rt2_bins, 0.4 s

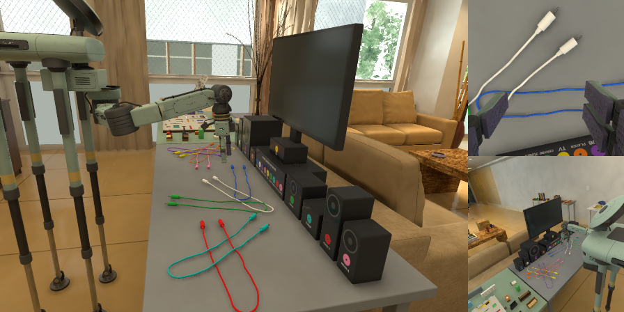R 706 -287 123, 9 -3 -100, 28 96 0, 81. Base. Camera 482 -1355 487, 23 92 -32, 97 -23 4

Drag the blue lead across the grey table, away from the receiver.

0 145 108 118 130 135 29 147 128 128 128
